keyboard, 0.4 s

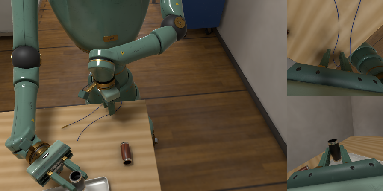R -164 610 273, 84 -1 -55, -55 0 -84, 30. L -119 683 578, 1 100 -1, -54 1 84, 30. Camera 713, 1 73 68, 100 -1 0

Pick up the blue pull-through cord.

R> x4 L> d2 f4 w1 x4
